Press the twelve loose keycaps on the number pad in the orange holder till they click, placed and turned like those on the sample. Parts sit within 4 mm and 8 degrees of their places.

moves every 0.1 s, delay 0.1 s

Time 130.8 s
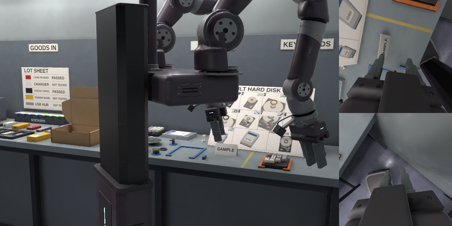C509 R607579500530595505544490411028e594454498 L549579599523597509473516405059e546455599

L473501562505481500500
L482501565506480498500
L490500567506480497500
L496500569504481497500
L501502568500482500500
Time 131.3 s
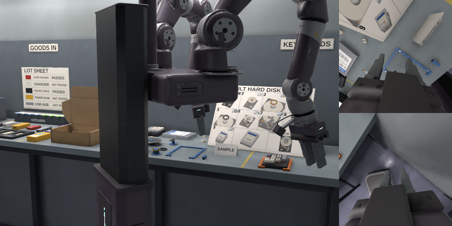C509 R607579500530595504544490411028e594454498 L536579632519596522506522403059e528456623

L503505564496485503500
L504506548492490504500
L502506531491495506500e500509518
L501506523490497507500
L502507520489497506500
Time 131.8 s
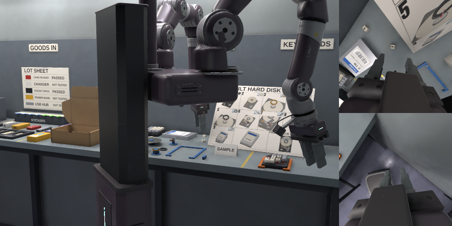C509 R607579500530595504544490411028e594454498 L537582660510598517526514404059e523459635

L501510518490497505500
L501520515492497504500
L500528511495497503500
L500523505
L500513501
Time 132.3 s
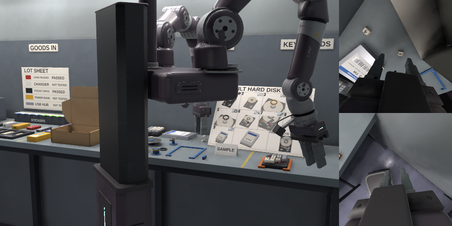C509 R607579500530595504544490411028e594454498 L538591669500600500531500405059e524472641

L499505499500500500500
L499501499500500500500
hold
hold
hold
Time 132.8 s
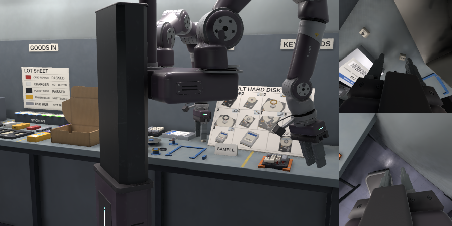C509 R607579500530595504544490411028e594454498 L538595669500600500531500405059e524476642

hold
L500498498
hold
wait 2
L500500498
L500501498
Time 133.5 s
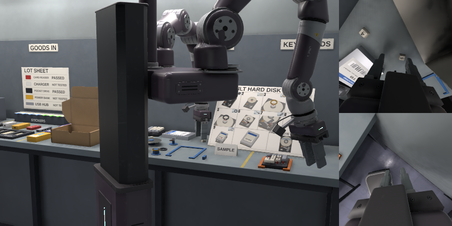C509 R607579500530595504544490411028e594454498 L538594669500600500531500405059e524475642

L501501498
L501501498500499500500
L501502498
L500503499
L499504500
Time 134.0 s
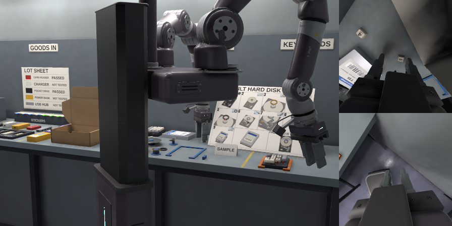C509 R607579500530595504544490411028e594454498 L539596668500600500532500405059e525477642

L499504499
L499504499
L499503499
L500503499
L500503499
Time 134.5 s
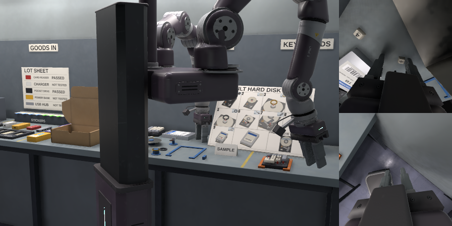C509 R607579500530595504544490411028e594454498 L539598669500600500532500405059e525479642

L499499499
hold
L500499500
hold
hold
